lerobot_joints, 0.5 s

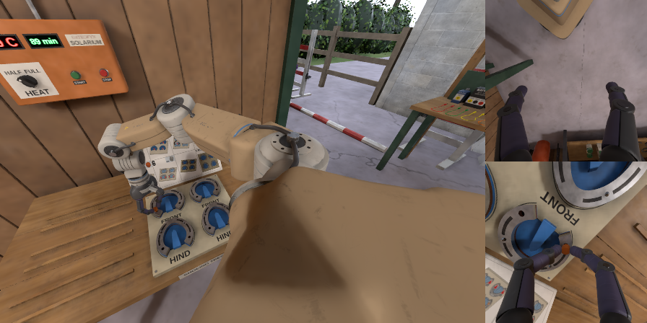R joints 89 35 -112 60 -69 11 38, 470 -389 62, 0 0 -100, 20 98 0, 11, tips 0 -15 146, 0 13 145. L joints 101 49 -118 124 -70 -6 112, 307 313 97, 0 0 -100, -63 77 0, 126, tips 0 74 147, 0 -73 147. Torso joints 536. Base. Head -75 39. Camera 42 -83 617, 20 -75 -63, -97 -26 0
{"right_j1.pos": 89.3, "right_j2.pos": 35.0, "right_j3.pos": -112.2, "right_j4.pos": 59.5, "right_j5.pos": -69.1, "right_j6.pos": 10.6, "right_j7.pos": 38.4, "right_grip.pos": 9, "right_thumb_x.pos": 0.0, "right_thumb_y.pos": -14.7, "right_thumb_z.pos": 145.6, "right_index_x.pos": 0.0, "right_index_y.pos": 12.9, "right_index_z.pos": 145.3, "left_j1.pos": 101.4, "left_j2.pos": 49.3, "left_j3.pos": -118.0, "left_j4.pos": 124.3, "left_j5.pos": -69.6, "left_j6.pos": -5.6, "left_j7.pos": 111.6, "left_grip.pos": 100, "left_thumb_x.pos": 0.0, "left_thumb_y.pos": 74.1, "left_thumb_z.pos": 146.5, "left_index_x.pos": 0.0, "left_index_y.pos": -73.0, "left_index_z.pos": 146.8, "t1.pos": 536.4, "forward.pos": 0.0, "left.pos": 0.0, "turn_left.pos": 0.0, "pan.pos": -75.1, "tilt.pos": 38.8}

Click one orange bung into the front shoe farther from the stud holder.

{"right_j1.pos": 89.0, "right_j2.pos": 34.9, "right_j3.pos": -112.2, "right_j4.pos": 59.5, "right_j5.pos": -68.8, "right_j6.pos": 10.4, "right_j7.pos": 38.5, "right_grip.pos": 0, "right_thumb_x.pos": 0.0, "right_thumb_y.pos": -12.2, "right_thumb_z.pos": 145.1, "right_index_x.pos": 0.0, "right_index_y.pos": 8.1, "right_index_z.pos": 143.5, "left_j1.pos": 101.4, "left_j2.pos": 49.3, "left_j3.pos": -118.0, "left_j4.pos": 124.3, "left_j5.pos": -69.6, "left_j6.pos": -5.6, "left_j7.pos": 111.6, "left_grip.pos": 100, "left_thumb_x.pos": 0.0, "left_thumb_y.pos": 74.0, "left_thumb_z.pos": 146.6, "left_index_x.pos": 0.0, "left_index_y.pos": -72.6, "left_index_z.pos": 146.9, "t1.pos": 536.4, "forward.pos": 0.0, "left.pos": 0.0, "turn_left.pos": 0.0, "pan.pos": -74.9, "tilt.pos": 38.9}
